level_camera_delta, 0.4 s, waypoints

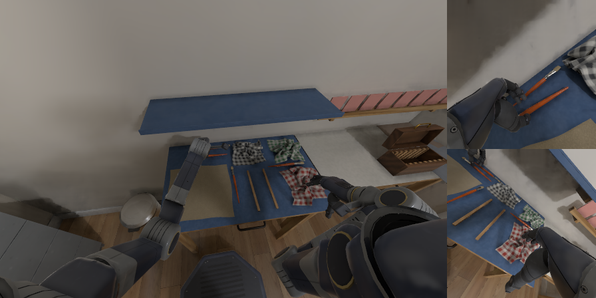R 343 522 220, 0 100 0, -15 0 99, 96, tips 15 -12 123, 21 106 124, 4 106 125, -13 107 122, -28 104 102. L -90 610 509, -1 99 13, 11 14 -98, 30, tips 15 -24 124, 24 -69 126, 6 -69 126, -10 -40 66, -21 -39 59. Base. Head -9 49. Camera 1442, 0 75 66, 100 0 0

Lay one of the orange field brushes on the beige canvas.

R500500500500500500500 L500521499500500500499t500500500i500500500m501500499r500500500l500500501 E499500
